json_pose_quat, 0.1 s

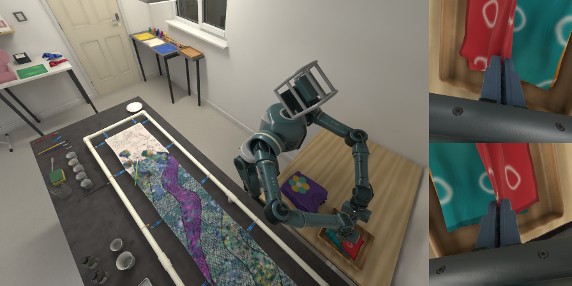R 588 -192 877, 42 27 -86, 90 -7 42, 3. L 595 -97 872, 38 -28 -88, -91 7 -41, 3. Base. Camera 248 -818 1830, -44 47 -76, 70 71 3
{"right": {"position": [0.588, -0.192, 0.877], "rotation": [0.054, 0.684, 0.681, 0.256], "gripper": 0.003}, "left": {"position": [0.595, -0.097, 0.872], "rotation": [0.050, -0.639, 0.729, -0.239], "gripper": 0.003}, "base": [0.000, 0.000, 0.000]}

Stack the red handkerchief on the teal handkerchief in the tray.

{"right": {"position": [0.586, -0.193, 0.874], "rotation": [0.051, 0.688, 0.678, 0.252], "gripper": 0.002}, "left": {"position": [0.593, -0.096, 0.870], "rotation": [0.051, -0.639, 0.730, -0.236], "gripper": 0.000}}
